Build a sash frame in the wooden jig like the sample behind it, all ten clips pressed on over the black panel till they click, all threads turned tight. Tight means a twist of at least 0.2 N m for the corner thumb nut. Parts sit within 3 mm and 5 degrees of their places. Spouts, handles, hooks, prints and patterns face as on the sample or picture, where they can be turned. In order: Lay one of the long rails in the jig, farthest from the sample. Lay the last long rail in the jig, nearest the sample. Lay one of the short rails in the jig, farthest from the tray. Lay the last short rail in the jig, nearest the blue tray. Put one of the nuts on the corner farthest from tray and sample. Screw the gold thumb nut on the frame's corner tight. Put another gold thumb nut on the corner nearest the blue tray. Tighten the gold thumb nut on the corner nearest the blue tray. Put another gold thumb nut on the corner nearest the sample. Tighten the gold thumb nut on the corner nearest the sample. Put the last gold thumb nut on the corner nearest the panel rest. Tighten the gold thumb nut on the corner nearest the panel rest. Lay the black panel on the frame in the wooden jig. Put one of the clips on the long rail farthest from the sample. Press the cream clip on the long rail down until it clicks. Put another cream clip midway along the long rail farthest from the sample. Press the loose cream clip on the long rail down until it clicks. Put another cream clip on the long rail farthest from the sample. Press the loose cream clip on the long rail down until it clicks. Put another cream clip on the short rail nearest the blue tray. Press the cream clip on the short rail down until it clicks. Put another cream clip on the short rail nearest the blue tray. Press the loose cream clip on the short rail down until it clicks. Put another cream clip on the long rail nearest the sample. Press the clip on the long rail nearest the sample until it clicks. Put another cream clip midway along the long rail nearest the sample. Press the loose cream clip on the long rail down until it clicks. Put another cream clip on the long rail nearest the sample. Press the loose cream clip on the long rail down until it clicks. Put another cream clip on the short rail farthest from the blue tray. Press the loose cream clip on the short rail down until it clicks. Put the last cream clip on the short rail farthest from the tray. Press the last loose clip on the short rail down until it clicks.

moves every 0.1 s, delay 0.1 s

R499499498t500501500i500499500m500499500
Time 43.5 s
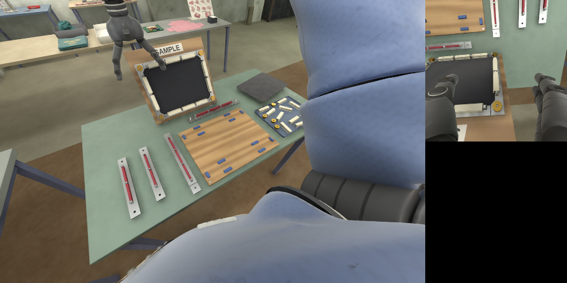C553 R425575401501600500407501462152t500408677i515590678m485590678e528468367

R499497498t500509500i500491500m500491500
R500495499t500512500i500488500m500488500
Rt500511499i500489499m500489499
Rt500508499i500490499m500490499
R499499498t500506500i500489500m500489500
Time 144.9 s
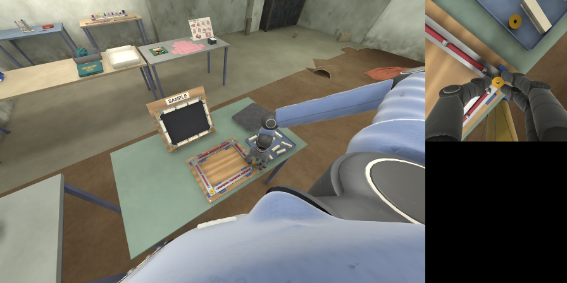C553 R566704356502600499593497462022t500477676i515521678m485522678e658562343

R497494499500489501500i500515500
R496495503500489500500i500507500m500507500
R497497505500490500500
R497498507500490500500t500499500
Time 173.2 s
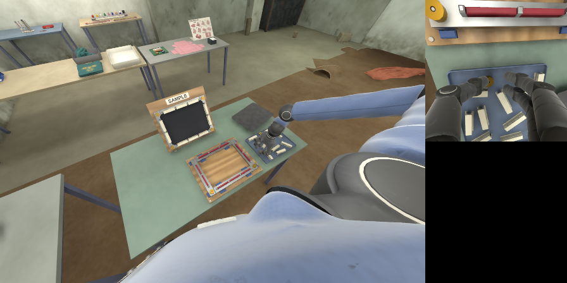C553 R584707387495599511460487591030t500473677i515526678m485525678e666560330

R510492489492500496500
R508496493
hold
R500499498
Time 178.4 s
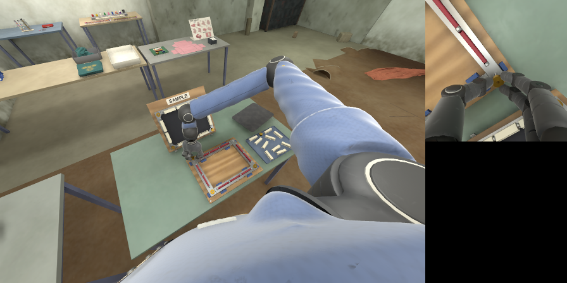C553 R469701367496600503401495517012t500483676i515518677m485517678e568574392

R501505498
R500505499
R499504499
hold
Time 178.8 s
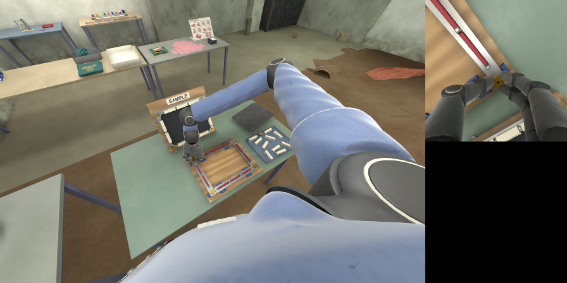C553 R469703367495600504402495517012t500483676i515518677m485517678e569576392

hold
hold
hold
R500501498
R500504498500501500500
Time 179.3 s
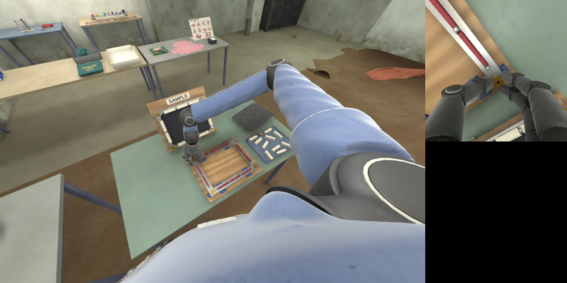C553 R469704367495600504402494517012t500483676i515518677m485517678e569576392

R499504498500507500500e498504499
R499502498500514500500e497504499
R500500498501518500500t500509497m500489496
R500500498500517500500t500507498i500494498m500492497
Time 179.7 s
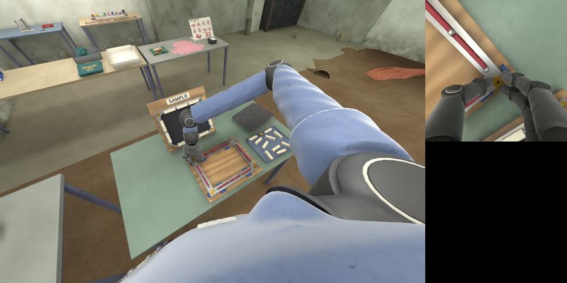C553 R469705367496600505405495530012t500483676i515518677m485517678e568578392

R500500499500511500500t500502499i500498499m500497499
Rt500499500i500501500m500501500
R500499499t500498500i500502500m500502500
R499498499500499499500t500497500i500503500m500503500
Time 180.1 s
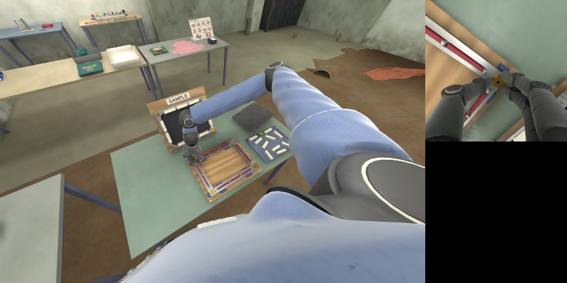C553 R469705367496600505409494542015t500482676i515519677m485519679e568579392

R499496500497496497500t500496500i500504500m500504500
R499493500495492496500t500488500i500513500m500514499
R500492499496490497500t500482500i500518500m500518499
R501494498499490499500i500513501m500514500e500491502
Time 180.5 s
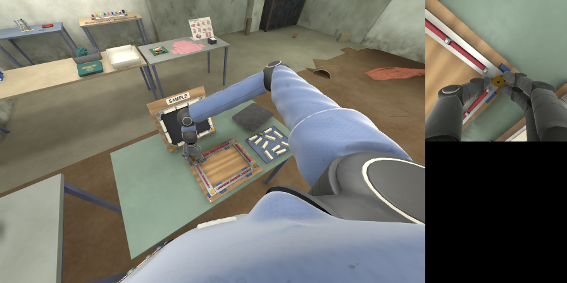C553 R469704367500600501406499534033t500473676i515528677m485528678e566577392

R502496495500490500500t500492500m500507500e500493501
R502497493500489500500m500502500e500497500
R502498490500489499500
R502499488500490499500
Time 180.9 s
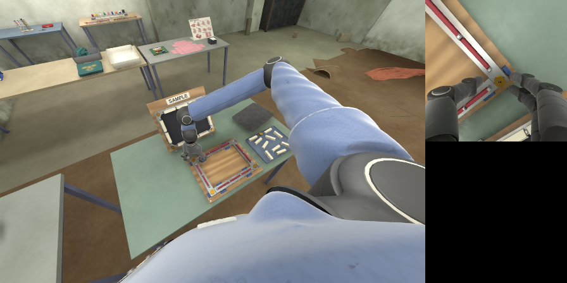C553 R470703365500600500402500519054t500462676i515538678m485538678e565574393

R502498485
R503499482500498500500
R508504482
R513508486
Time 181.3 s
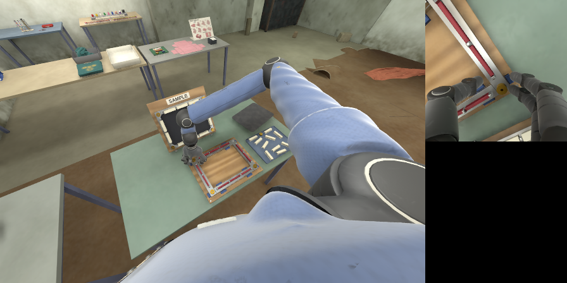C553 R471703359500600500401500512054t500462676i515538678m485538678e565576393

R511507500
R506502514
R502499522
R503499527m500497500
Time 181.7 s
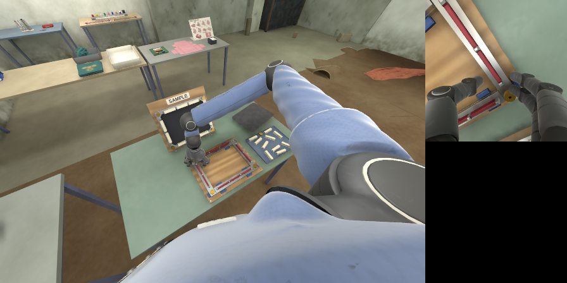C553 R475705360500600499401500511057t500462676i515538678m485544678e569577392

R503500528m500488499e509494500
R500499523m500485499e505493501
R493497514i500496499m500487498
R487495500i500489499m500497500
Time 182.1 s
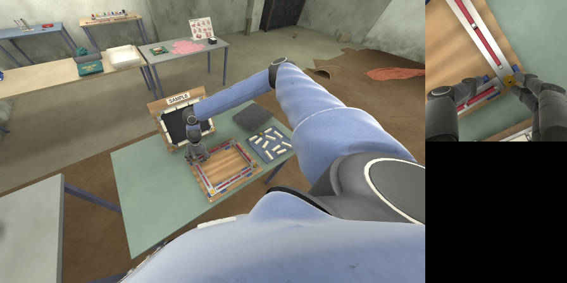C553 R475705370500600499401500511058t500462676i515547679m485537678e570574392

R488492476i500489498m500502500
R495492459i500494499
R505499463i500499500
R512506478i500502500e507506498
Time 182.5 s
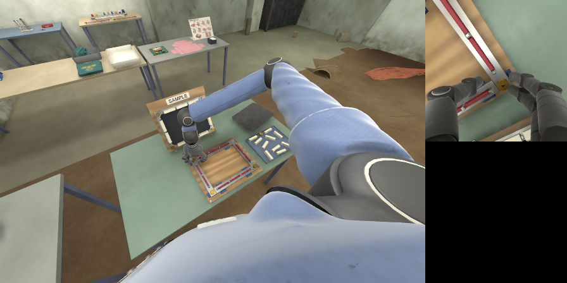C553 R472703359500600500401500512052t500462676i515535677m485537678e566576392

R511506499
R506502515i500502500
R503500522
R503500528m500497500
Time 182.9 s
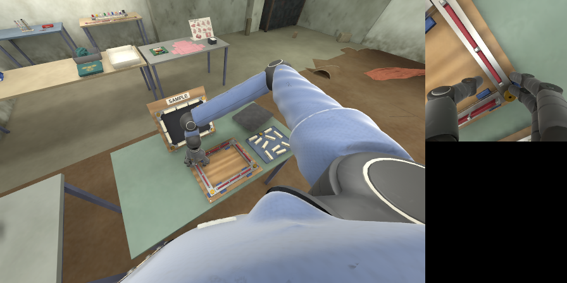C553 R475705360500600500401500511057t500462676i515537678m485545678e569576392

R503500528m500488499
R500499523m500485499
R493496513i500496500m500488499e496495502
R487495499i500489500m500497500
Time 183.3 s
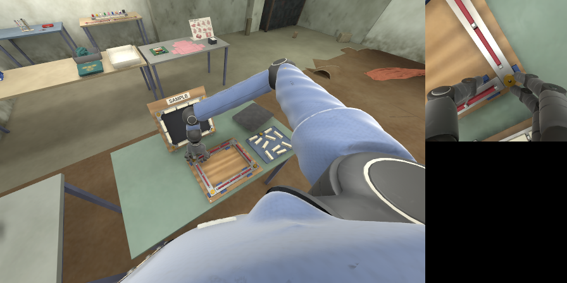C553 R475705370500600499401500511058t500462676i515546679m485537678e570575392

R488492477i500489499m500502500
R495492460
R505499463i500500499
R512506478i500502500e507506498
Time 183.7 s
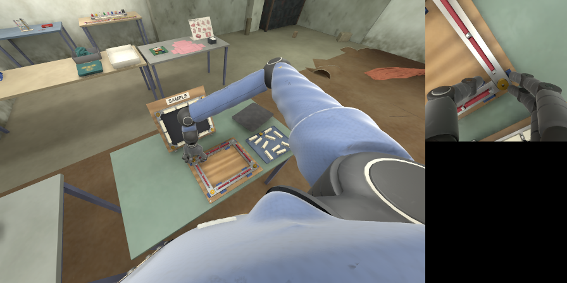C553 R472703359500600500401500512052t500462676i515535678m485537678e566576392

R511506499
R506502515
R503500522
R503500528
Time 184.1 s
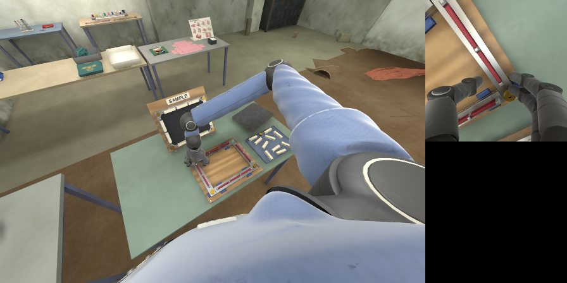C553 R475705360500600500401500511057t500462676i515537678m485545678e569576392

R503500528m500487499
R500499523m500485499
R493497514m500487499e496495502
R487495500i500490499m500497500
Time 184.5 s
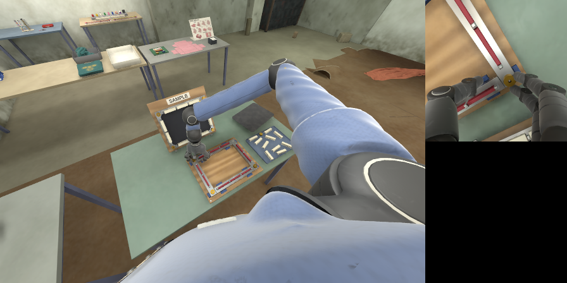C553 R475705370500600499401500511057t500462676i515546679m485536678e570575392

R488492477i500490499m500502500
R495492460m500504500
R505499462i500499500
R512506477i500501500
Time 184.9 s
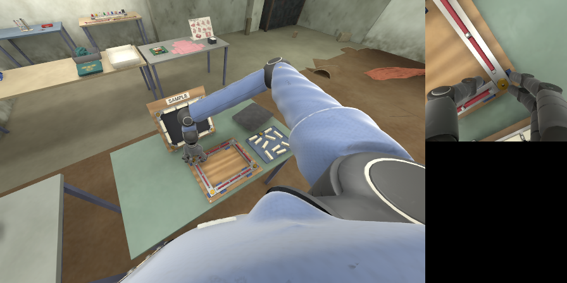C553 R472703359500600500401500512052t500462676i515536678m485537678e566576392

R511506499i500502500e512502498
R506502515e511496499
R502499523e511494500
R503500527e512494500
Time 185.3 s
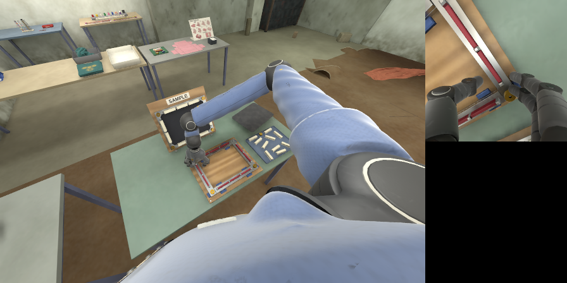C553 R475705360500600500401500511057t500462676i515537678m485545678e569576393

R503500528m500487499
R500499524m500485498
R493497514i500496500m500488499
R487494500i500490499m500497500
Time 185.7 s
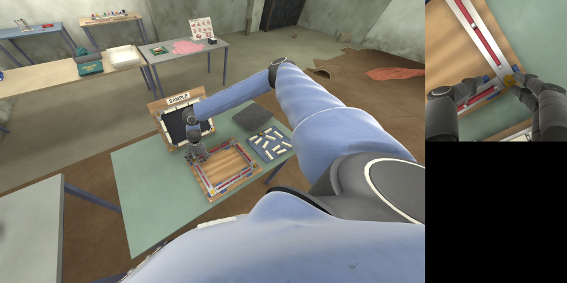C553 R475705370500600499401500511057t500462676i515546679m485536677e570575392

R488492476i500490499m500502500
R495492460m500504500
R506499463i500499500e498506499
R512506477i500502500e507506498
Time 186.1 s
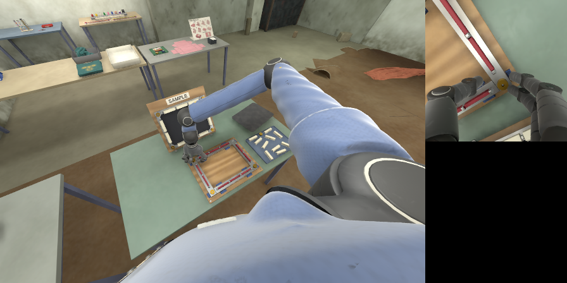C553 R472703359500600500401500512052t500462676i515536678m485537678e565576392

R511507499e512503498
R506503515
R502499522
R503499528m500496500
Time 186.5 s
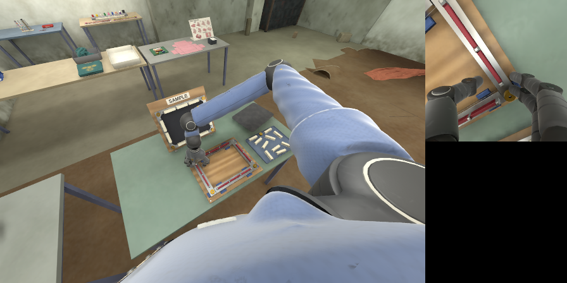C553 R475705360500600500401500511057t500462676i515537678m485546678e569576393

R503500527m500487499
R500499523m500485499
R493497513m500488499
R487495503i500490499m500497500
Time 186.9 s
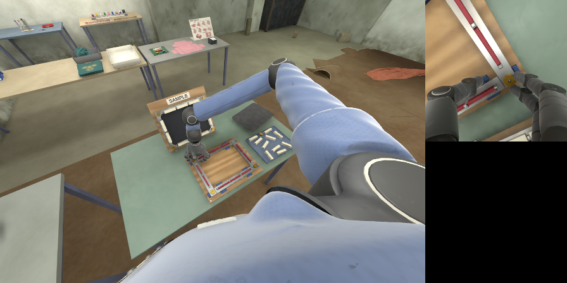C553 R475705370500600499401500511057t500462676i515546679m485536678e570575392

R488495497501501500500i500489499m500502500
Ri500494500
Ri500499500m500503500
R500499499i500502500
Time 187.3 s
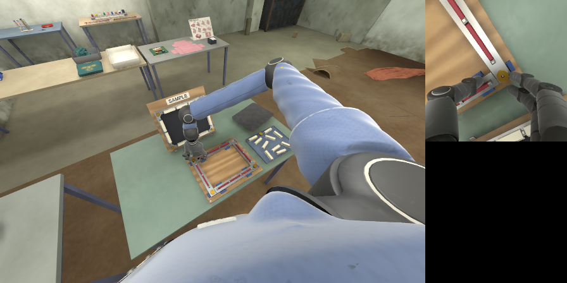C553 R471704370500600500401500512052t500462676i515535678m485537678e568575392

R500499496
R499496478e496498501
R499494461
R505499464
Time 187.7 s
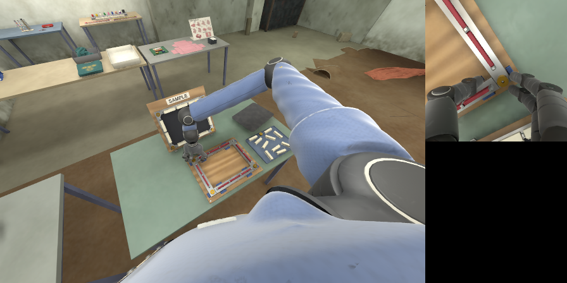C553 R471703361500600500401500512053t500462676i515537678m485537678e565575392

R512506478
R511506499
R506502515
R503499523
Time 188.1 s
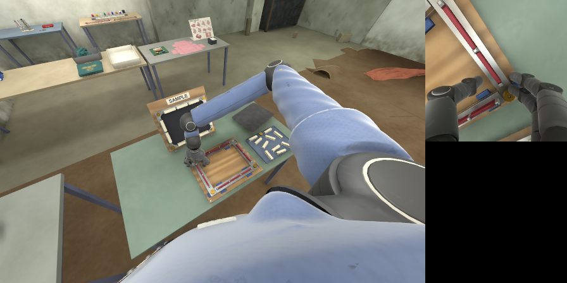C553 R475705359500600500401500512056t500462676i515537678m485542678e568577392

R503500527m500495500
R503500527m500487499e509494500
R500499522m500485499
R493497513m500488499
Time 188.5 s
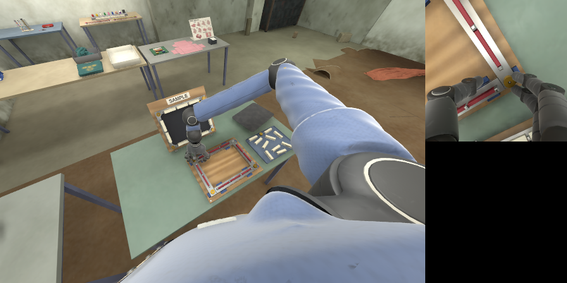C553 R475705369500600500401500511058t500462676i515546679m485538678e571575392

R487495500i500489499m500498500
R488492477i500490499m500502500
R495492460m500504500e489502501
R505499462i500500501
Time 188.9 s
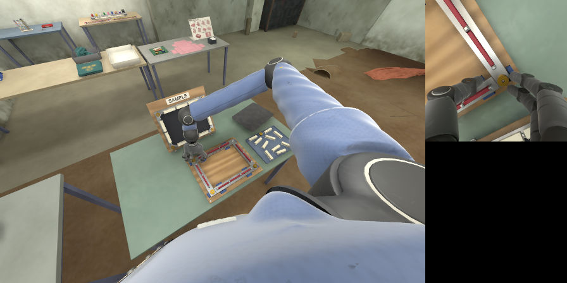C553 R471703361500600500401500512052t500462676i515536678m485536678e566575392

R512506478i500502500
R511506500i500502500
R506502515
R502500522
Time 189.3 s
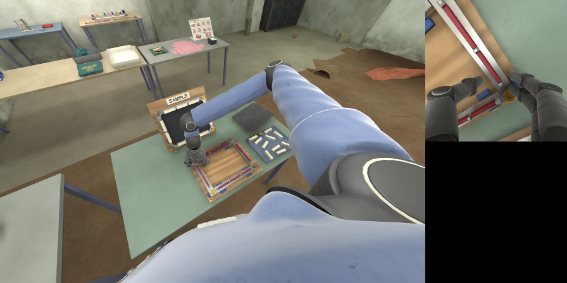C553 R475705359500600500401500511056t500462676i515537678m485542678e568577392

R503500528
R503500527m500487499
R500499522m500485499e504493501
R493497513i500495500m500489499e494494502
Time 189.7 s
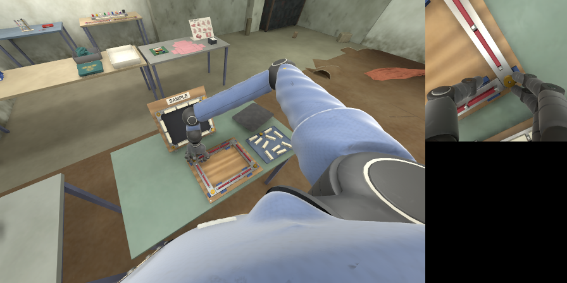C553 R475705369500600500401500511058t500462676i515546679m485538678e571575392

R487495500i500490499m500498500
R488492477i500490499m500502500
R494492460m500504500
R505499463i500499500
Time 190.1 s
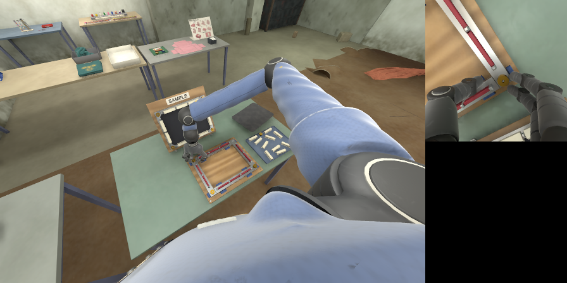C553 R471703362500600500401500512052t500462676i515536678m485536678e566575392

R512507477i500502500
R511507499
R506502515e511497499
R503499523e510492500
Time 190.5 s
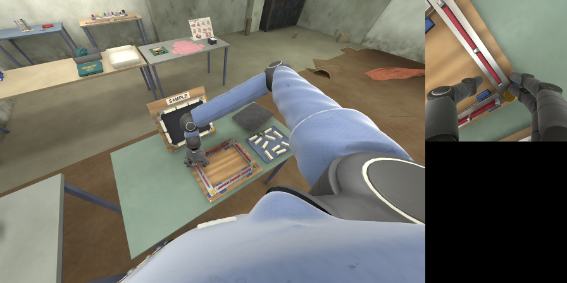C553 R475705359500600500401500512056t500462676i515537678m485542678e568577392

R503499528m500495500
R503500527m500487499
R500499522m500485499
R493497513i500495500m500489499
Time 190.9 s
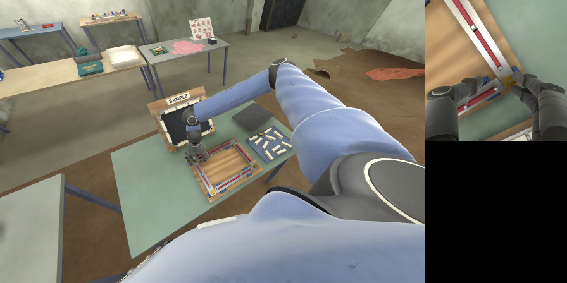C553 R475705369500600500401500511058t500462676i515546679m485537678e571575392

R487495499i500490499m500499500
R488493476i500490499m500503500
R494493460i500496499e487503501
R503499464i500500501e495504500
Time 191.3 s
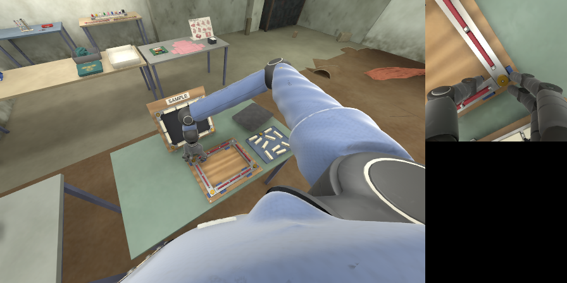C553 R471703361500600500401500512052t500462676i515536678m485537678e566576392

R507506479i500502500
R507506499
R505502515i500501500
R503499522
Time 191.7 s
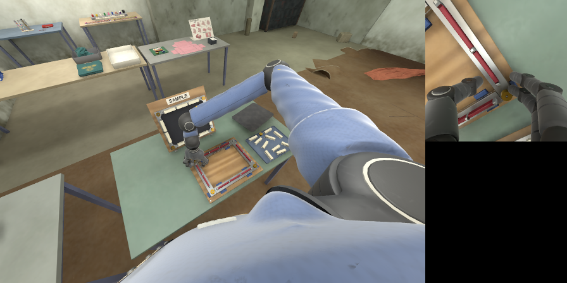C553 R473705359500600500401500512055t500462676i515537678m485540678e567577392

R502499525m500497500
R502500526m500492500
R500499522m500490499
R494497512m500496500
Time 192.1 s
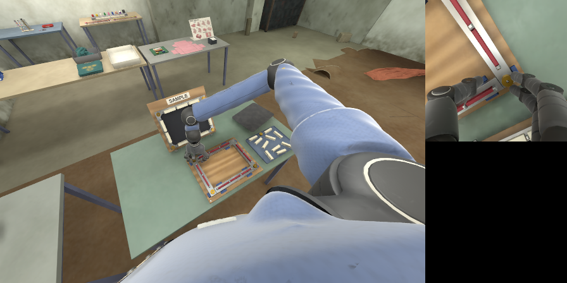C553 R474705369500600500401500512056t500462676i515543679m485537678e570575392

R491495498i500494499m500499500e491496502
R491493476i500494499m500501500
R496492460i500498500
R502499463m500501500
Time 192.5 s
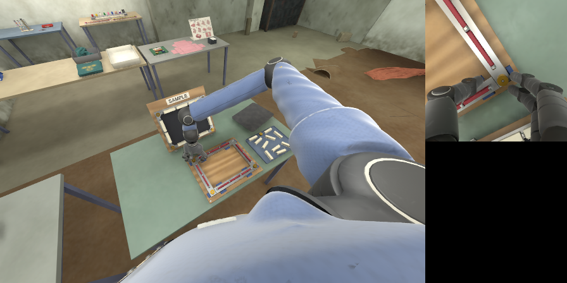C553 R471703361500600500401500512053t500462676i515537678m485537678e566575392

R507506479i500501500
R507507499
R505502515
R502499522e511494500
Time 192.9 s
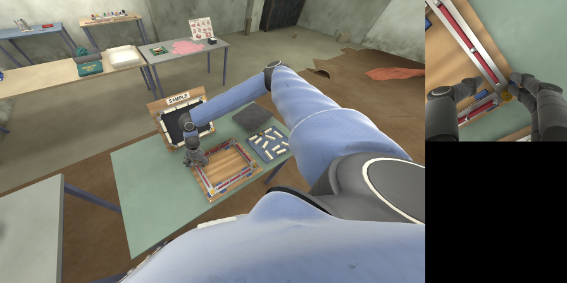C553 R473705360500600500401500512055t500462676i515537678m485541678e567578392

R502499525e508493500
R502499526m500491499e508494500
R500498521t500504500i500496500m500499499
R493495509t500511500i500499500m500504500
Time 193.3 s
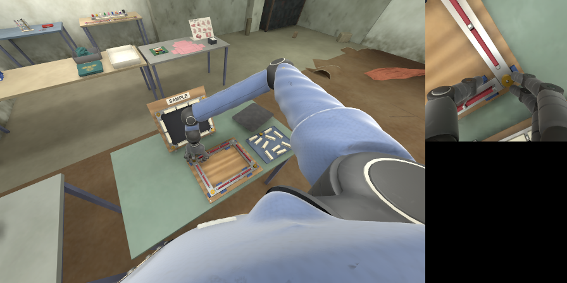C553 R474705369500600500401500512056t500462676i515542678m485539678e570575392

R488493497t500511500i500499499
R489493492501500500500t500504500i500499499m500499500
R494495495501499501500t500500499i500495500m500493500
R497496497500498501500t500503500i500497500m500497500
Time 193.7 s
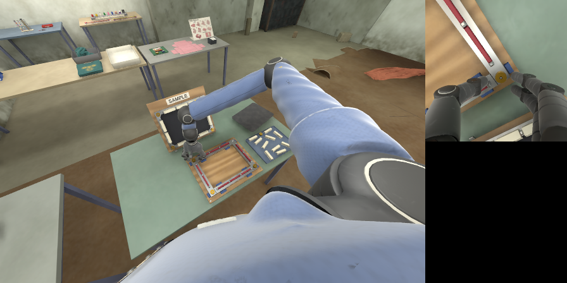C553 R470703368500600501401499512046t500471676i515539678m485541678e567575393

R497496497500498501500i500490500m500491500
R497496497500498501500i500488500m500488500
R497496497500498501500t500503500i500489500m500488500
R497497497500499501500i500496500m500490500
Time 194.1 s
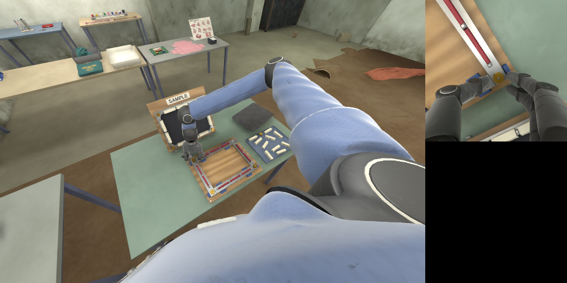C553 R469702367498600500400498509030t500475676i515527678m485529678e567574393

R497497497500499501500i500496500m500495500
R498498498t500501500i500499500m500499500
Rt500506499i500495499m500497499
Rt500501500i500499500m500498500
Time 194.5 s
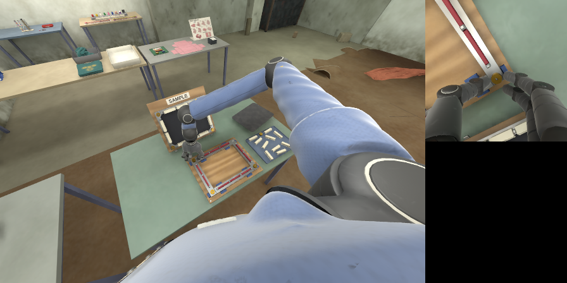C553 R468702367497600500400497508024t500478676i515524678m485524678e567574393

Rt500504499i500496499m500495499
R500499499t500497501i500500501m500500501
R500503499501500500500m500501500
R500508499
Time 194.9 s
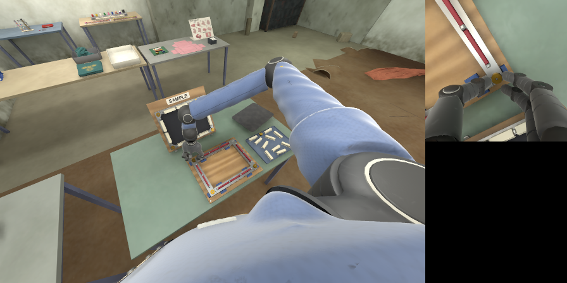C553 R468702367497600500400497508022t500478676i515522678m485522678e567575392

R500509499
R499508499t500499500
R499505498
hold
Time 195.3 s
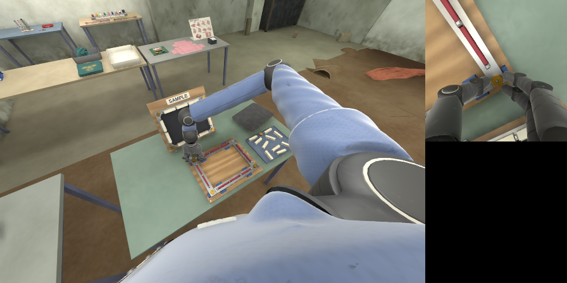C553 R468706367497600501400497508023t500477676i515523678m485523678e567577392

hold
Rt500503501i500495500m500497501
Rt500504501i500494500m500496501
Ri500494500m500495500
Rt500506500i500499500m500494500
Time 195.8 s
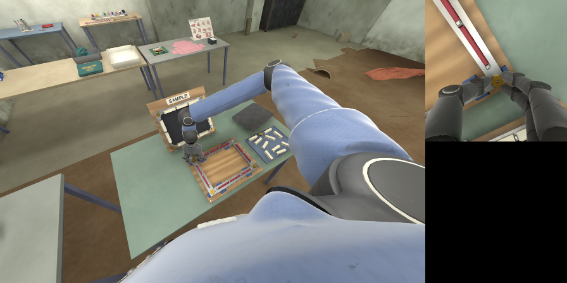C553 R468706368497600501400497508018t500479677i515519679m485520679e566577392

Rt500501499m500494499
Rm500494499
Rt500509497i500492497m500494498
Rt500524490i500481492m500484493
Rt500537481i500471487m500474487
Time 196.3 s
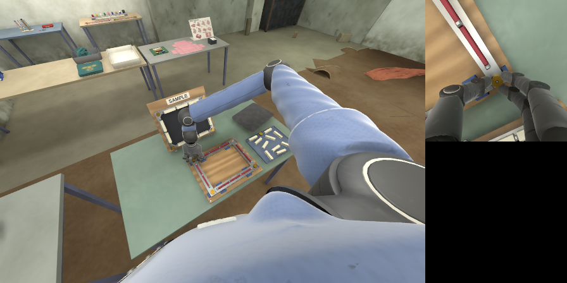C553 R468706367498600501400498508011t500482676i515517678m485514678e566577392

Rt500539478i500468485m500471485
R499500498500502501500
R499499499500508501500t500537478e504501499
R499499499500514501500
R499499499500518500500i500469484
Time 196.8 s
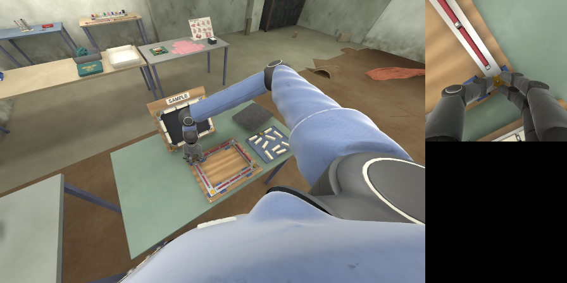C553 R468706367497600501401497515010t500483676i515517678m485514677e567578392

R499499500500520500500
R499499500500520501500e505503499
R500499501501519501500
R500499501501512500500
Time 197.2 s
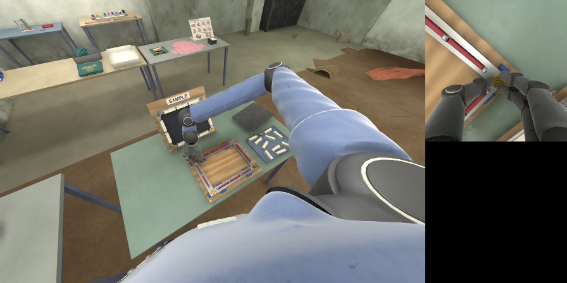C553 R469706367497600501409497541010t500483676i515517678m485514678e568579392

R499499501500505500500
hold
hold
R500499501501509500500
